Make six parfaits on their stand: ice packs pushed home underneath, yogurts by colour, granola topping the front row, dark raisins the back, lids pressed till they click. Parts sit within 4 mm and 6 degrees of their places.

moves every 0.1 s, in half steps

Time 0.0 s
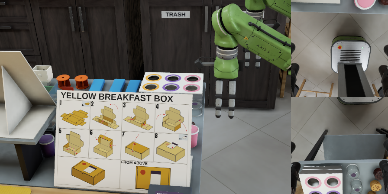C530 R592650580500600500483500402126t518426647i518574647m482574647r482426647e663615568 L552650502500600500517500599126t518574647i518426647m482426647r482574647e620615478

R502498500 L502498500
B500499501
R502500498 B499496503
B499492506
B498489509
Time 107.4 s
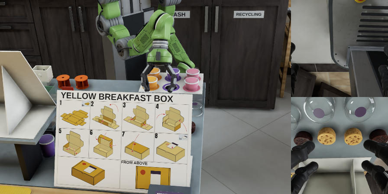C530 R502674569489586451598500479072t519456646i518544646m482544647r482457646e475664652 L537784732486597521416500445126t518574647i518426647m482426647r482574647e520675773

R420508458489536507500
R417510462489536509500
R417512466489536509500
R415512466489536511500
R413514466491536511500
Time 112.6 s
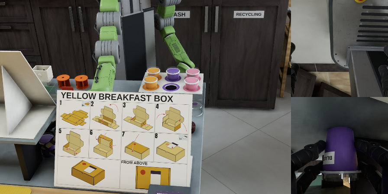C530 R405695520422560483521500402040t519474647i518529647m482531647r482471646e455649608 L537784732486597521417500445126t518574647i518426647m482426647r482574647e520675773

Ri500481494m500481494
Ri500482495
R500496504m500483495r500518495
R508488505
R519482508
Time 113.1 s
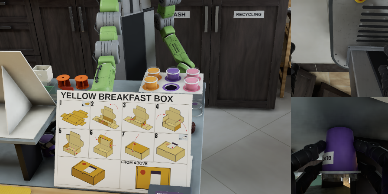C530 R405695521422560484521500402038t519474646i518528646m482529646r482472646e456650608 L537784732486597521416500445126t518574647i518426647m482426647r482574647e520675773

R539484512
R555488515
R560492524
R557494534
R550496547500500498500
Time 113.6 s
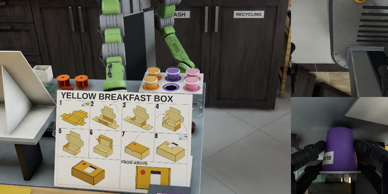C530 R419692526422560483521500402038t519474646i518528646m482529646r482472646e462655614 L537784732486597521416500445126t518574647i518426647m482426647r482574647e520675773

R543496554
R535498556502502498500
R531502549502502498500
R521510532502502498500
R509516515
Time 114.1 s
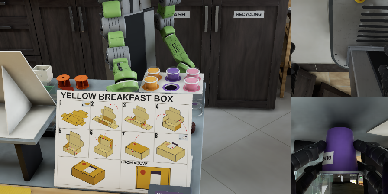C530 R428693538424562484521500402038t519474646i518528646m482529646r482472646e465664624 L537784732486597521416500445126t518574647i518426647m482426647r482574647e520675773

R502512504
hold
hold
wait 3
R498496502
hold
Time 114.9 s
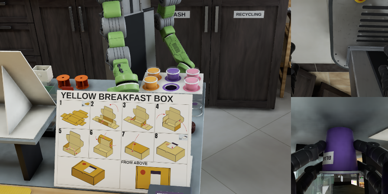C530 R428695539423562484521501402038t519474646i518528646m482529646r482472646e465664624 L537784732486597521416500445126t518574647i518426647m482426647r482574647e520675773

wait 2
R500498504t500505499i500491498m500492499r500510498
Rt500501500i500499500m500499500r500501500
R500498502t500499500i500501500m500501500r500499500
Rt500499500i500501500m500501500r500499500
Rt500498500i500502500m500501500r500498500
Rt500497500i500502500m500502500r500498500
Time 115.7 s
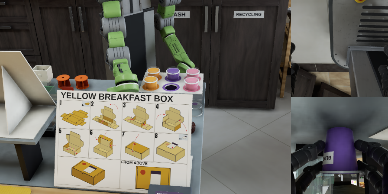C530 R428695539423562484521501402042t519472646i518530646m482531647r482470647e465664624 L537784732486597521416500445126t518574647i518426647m482426647r482574647e520675773

Rt500490500i500508500m500509500r500492500
Rt500486500i500513500m500515500r500487500
Rt499487500i500512500m500512500r500488500
Ri500508500m500506500
hold
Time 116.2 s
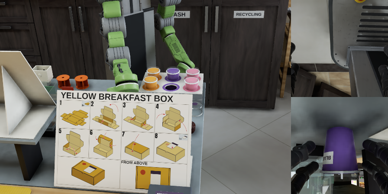C530 R428695539423562484521501402072t518456646i518543647m482545647r482457647e465664624 L537784732486597521416500445126t518574647i518426647m482426647r482574647e520675773

hold
Rr500499500
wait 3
R500494502501494494500
R498492504503486488500e491500515 Le500502500
R495490506506480482500
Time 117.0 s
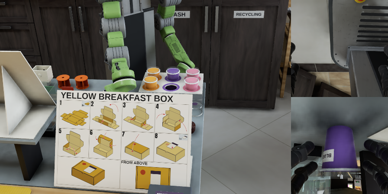C530 R427694539428567481528501404074t518455646i518545647m482545647r482455647e464664626 L537784732486597521416500445126t518574647i518426647m482426647r482574647e520676773

R495486506506476478500
R496484504506474476500
R496486502508474477500
R496488502508472481500
R496490502510470483500
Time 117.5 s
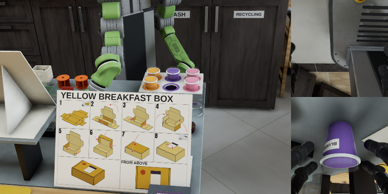C530 R427692539450581471551501414074t518455646i518545647m482545647r482455647e458665630 L537784732486597521416500445126t518574647i518426647m482426647r482574647e520676773

R498490502511470485500
R498490502511470485500
R496492504511470487500
R496490502511468487500
R498490502513468485500
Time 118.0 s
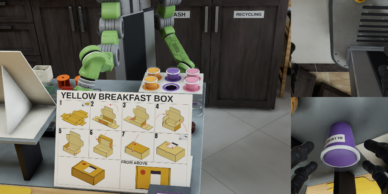C530 R427690539468589468572502431074t518455646i518545647m482545647r482455647e453663630 L537784732486597521416500445126t518574647i518426647m482426647r482574647e520676773

R496490502511472487500
R496494502509478489500
R498494502507482491500
hold
hold
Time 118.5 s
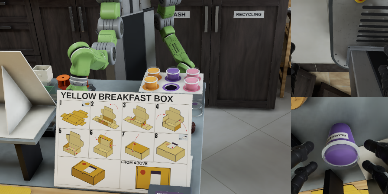C530 R426689539482594471584499446074t518455646i518545647m482545647r482455647e449659628 L537784732486597521416500445126t518574647i518426647m482426647r482574647e520676773

R502498502500500500500
hold
Rt500503500i500497500m500497500r500503500
R502498500t500509500i500491500m500492500r500508500
R504500500t500512500i500488500m500488500r500512500
Rt500512500i500488500m500488500r500512500
Rt500512500i500488500m500488500r500512500
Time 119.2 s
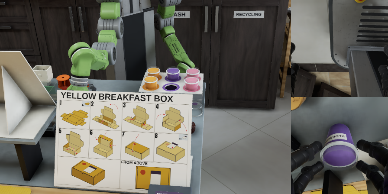C530 R427689539482594471584500446047t518469646i518532647m482533647r482468647e449659627 L537784732486597521416500445126t518574647i518426647m482426647r482574647e520676773

R502498502t500512500i500488500m500488500r500512500
Rt500499500i500496500r500512500
Rt500503499i500494498m500493498r500506498
Rt500509497i500487496m500487496r500511496
Rr500512496
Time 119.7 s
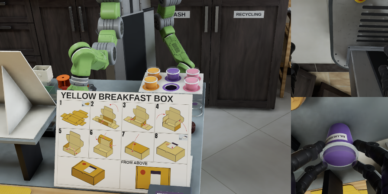C530 R427689539482594471584500446039t518473646i518528646m482528647r482473646e449659628 L537784732486597521416500445126t518574647i518426647m482426647r482574647e520676773

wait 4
R502500502
hold
hold
R507488507
R517476514
R528476523t500509498i500487497m500488497r500512497
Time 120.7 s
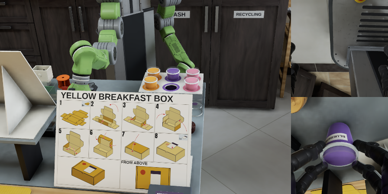C530 R428688539482594471584500446039t519473646i518528646m482527647r482473646e450659628 L537784732486597521416500445126t518574647i518426647m482426647r482574647e520676773

R536482528t500510497i500486496m500487496r500513496
R526490521t500511497i500484496m500485496r500515496
Rt499512496i500482494m500483494r500516495
Ri500482495m500483495
hold
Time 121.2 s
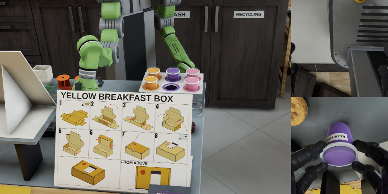C530 R434685544482594471584499446038t519474646i518527646m482527646r482474646e452660631 L537784732486597521416500445126t518574647i518426647m482426647r482574647e520676773

Rt500511497
hold
R500494502 L500498502
R500484502e500484500 L500488502e500486500
R500470502e500468502 L500472502e500470498
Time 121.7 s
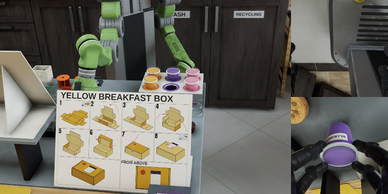C530 R434684544482594471584500446038t519474646i518527646m482527646r482474646e452658631 L537782732486597521417500445126t518574647i518426647m482426647r482574647e520675774

R502456502e500456502 L500460500e500458498
R502448504e500452498 L500450500e500454502
R500442504e500450496 L502444502e498452504
R500444502e500452498 L502448502e498452502
R500450502e500452498 L500454502e500454500
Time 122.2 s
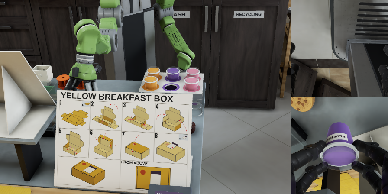C530 R434671544482594471584499446038t519474646i518527646m482527646r482474646e452646631 L537769732486597521416500445126t518574647i518426647m482426647r482574647e520662774

R502456502e500456500 L500458502e502456498
R502452502e500454500 L500456502e500456500
R502452502e500456498 L500456500e500456500
R500456502e500456500 L500456500e500456500
R500456502e500456500 L502458502e500456500
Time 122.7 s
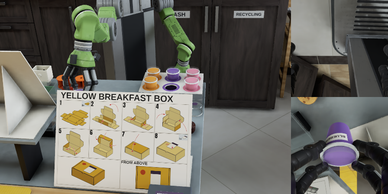C530 R434659544482594471584500446038t519474646i518527646m482527646r482474646e452633631 L537757732486597521417500445126t518574647i518426647m482426647r482574647e520650774

R500460504e500460502 L502462502e500458496
R502470502e502468502 L500474502e503466494
R502486502e502482502 L500488500e502482496
Rt499511497i501483495m501483495r501516496
Ri501483495m501483495r501516496
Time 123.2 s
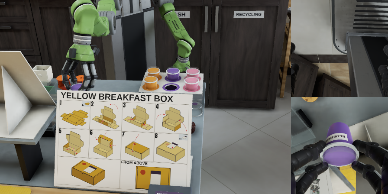C530 R434653544482594471584500446038t519474646i518527646m482527646r482474646e452627631 L537751732486597521417500445126t518574647i518426647m482426647r482574647e520643773

Ri501483495m501483495r501516496
Ri501483495m501483495r501516496
R504496502i501483495m501483495r501516496
R526500504500498500500i501483495m501483495r501516495
R554504507500494500500i501483495m501483495r501516495
R581508512500490500500i501483495m501483495r502516495
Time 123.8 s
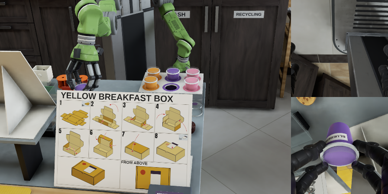C530 R439654544482594471585500448038t519474646i518527646m482527646r482474646e454628632 L537751732486597521417500445126t518574647i518426647m482426647r482574647e520643773

R599510517500490500500i502483495m502483495r502516496
R606514524500490500500i502483495m502483495r502516496
R606514530500488500500i502483495m502483495r502516496
R603514536500488500500i502483495m502483495r502516495 L500500502
R600514542500488500500i502483495m502483495r502516495
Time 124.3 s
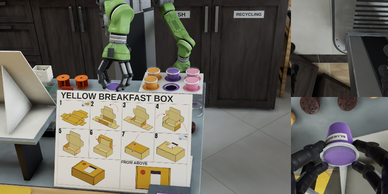C530 R467658551485594469590500457038t519474646i518527646m482527646r482474646e464632639 L537751732486597521416500445126t518574647i518426647m482426647r482574647e520643773

R598514548500488498500i502483495m502483495r502516495
R593514553500488498500i502483495m502483495r502516496
R589514561500488500500i502483495m502483495r502515496
R586516566502490500500i502483495m502483495r502515496
R582516572502490498500i502483495m502483495r502516495
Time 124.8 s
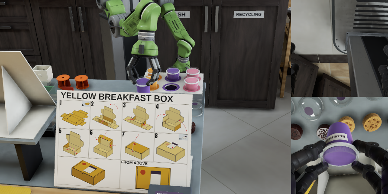C530 R492662567488594467594501467038t519474646i518527646m482527646r482474646e470636650 L537751732486597521416500445126t518574647i518426647m482426647r482574647e520643773

R575514577500488498500i502483495m502483495r502516495
R570514583500488500500i502483495m502483495r502516495
R566516585502488500500i502483495m502483495r502515496
R560516588502488498500i502483495m502483495r502515496
R554516590502490498500i502483495m502483495r502516496
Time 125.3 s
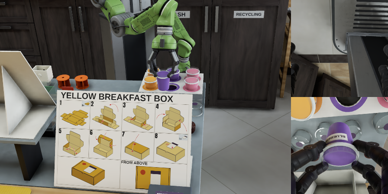C530 R511667590492594466597500477038t519474646i518527646m482527646r482474646e470640663 L537751732486597521416500445126t518574647i518426647m482426647r482574647e520643773

R543512578502492500500i502483495m502483495r502516495
R529508559502492500500i502483495m502483495r502516495e488500525
R515504532i502483495m502483495r502516495e491498513
R505502511i502483495m502483495r502516496e496498504
Ri502483495m502483495r502516496e498500500
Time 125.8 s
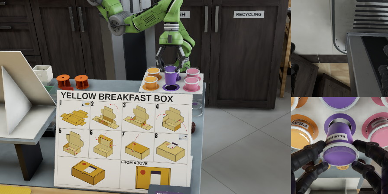C530 R518669603493594466598500482038t519474646i518527646m482527646r482474646e468641669 L537751732486597521416500445126t518574647i518426647m482426647r482574647e520643773

Ri502483495m502483495r502516495
Ri502483495m502483495r502516495
Ri502483495m502483495r502516495
Ri502483495m502483495r502516495
R498498498i502483495m502483495r502516495
Ri502483495m502483495r502516496
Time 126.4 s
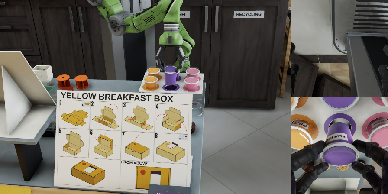C530 R518669603494594467598500482038t519474646i518527646m482527646r482474646e468641669 L537751732486597521416500445126t518574647i518426647m482426647r482574647e520642773

Ri502483495m502483495r502515496
Ri502483495m502483495r502515495
Ri502483495m502483495r502516495
R500502502496500500500i502483495m502483495r502516495
R500508502488500499500i502483495m502483495r502516496
R500522502486500499500i502483495m502483495r502515496
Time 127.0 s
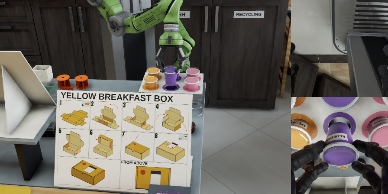C530 R518670602494593463598499482038t519474646i518527646m482527646r482474646e467642670 L537751732486597521416500445126t518574647i518426647m482426647r482574647e520642773

R500542502i503483495m503483495r503515496
R500550502i503483495m503483495r503516495
R500542502i503483495m503483495r503516495
R500526500i503483495m503483495r503516496
R500510500i503483495m503483495r503516496
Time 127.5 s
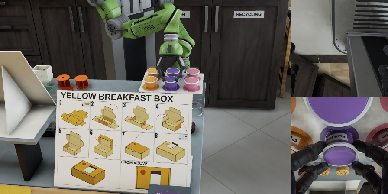C530 R518680602494591460598499482038t519474646i518527646m482527646r482474646e464646673 L537751732486597521416500445126t518574647i518426647m482426647r482574647e520642773

Ri503483495m503483495r503516496
Ri503483495m503483495r503516495
Ri503483495m503483495r503516495
Rt499506499i502490498m502491498r502509498
R498500500t500501500i500499500m500499500r500501500
R498502500t500499500i500501500m500501500r500499500
Rt500499500i500501500m500501500r500499500
Rt500498500i500501500m500502500r500498500
Rt500497500i500502500m500502500r500497500
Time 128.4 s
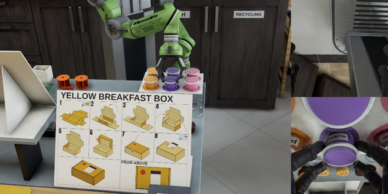C530 R518681602494591460598498482043t519471646i518530646m482530647r482471646e464647673 L537751732486597521416500445126t518574647i518426647m482426647r482574647e520642773

Rt500491500i500508500m500508500r500490500
Rt500487500i500515500m500515499r500483500
Rt500488500i500513500m500515499r500486500
Ri500507500m500508500r500493500
R500498502t500501500i500499500m500499500r500501500
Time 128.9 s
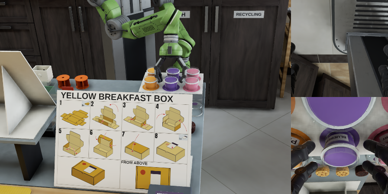C530 R518681602494591460598498482071t519457646i518544647m482545646r482456646e464647673 L537751732486597521416500445126t518574647i518426647m482426647r482574647e520642773

R500482502t500504500i500495500m500494500r500505500
R500460500t500501500i500499500m500499500r500501500
R500452496t500502500i500498500m500498500r500502500
R499458492502498502500t500501500
R494474477504490502500i500499500
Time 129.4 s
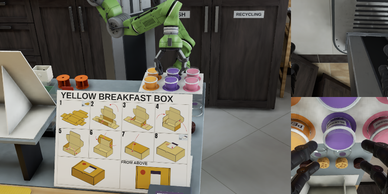C530 R518671601495592461599499484064t519460646i518540647m482541646r482459647e466644671 L537751732486597521416500445126t518574647i518426647m482426647r482574647e520642773

R490488455508480503500
R488498437512474503500
R485504426514470503500
R485510422512468503500
R485516422512468501500
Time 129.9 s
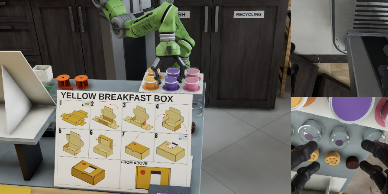C530 R515672585500595469600503508064t519460646i518540647m482540646r482460647e471641660 L537751732486597521416500445126t518574647i518426647m482426647r482574647e520642773

R485520424514468501500
R483524424512468503500
R485528422512468503500
R485534422512468503500
R485542424512468503500
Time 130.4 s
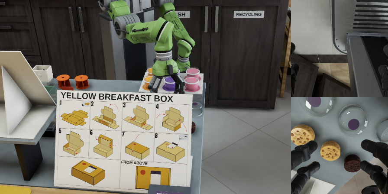C530 R511681562504599485591502540064t519460646i518540647m482540646r482460647e475635641 L537751732486597521416500445126t518574647i518426647m482426647r482574647e520642773

R485550426512468503500
R488546439510472501500
R492538455506480501500
R496524476502490500500
R499508492
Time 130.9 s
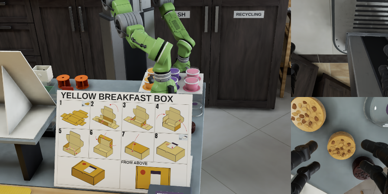C530 R509691549505600494582500557064t519460646i518540647m482540646r482460647e478627625 L537751732486597521417500445126t518574647i518426647m482426647r482574647e520642773

hold
R500498504498500500500
R502500502t500501500i500499500m500499500r500501500
R504512502t500507500i500493500m500493500r500507500
R506526505t500512500i500488500m500488500r500512500
